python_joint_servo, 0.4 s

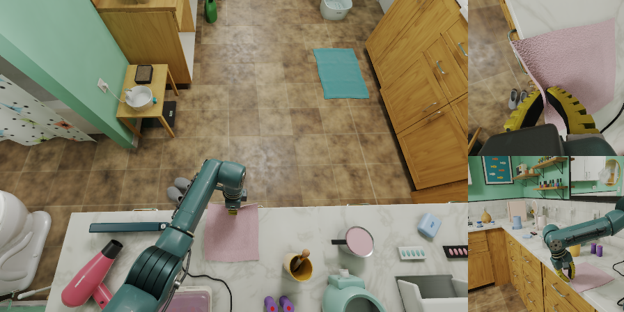R joints -44 -24 62 40 -7 -96 70, 251 124 7, -14 -30 -95, -40 -86 33, 4. Torso joints 624. Base. Camera 223 51 775, 15 33 -93, 91 -41 0
arm.servo_j([-0.774, -0.425, 1.076, 0.706, -0.118, -1.669, 1.215])
arm.gripper.move(0.004)
torso.move(0.624)
base.move(0.000, 0.000, 0.000)

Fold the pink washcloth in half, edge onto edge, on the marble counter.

arm.servo_j([-0.662, -0.854, 1.272, 1.082, -0.040, -1.578, 1.096])
arm.gripper.move(0.006)
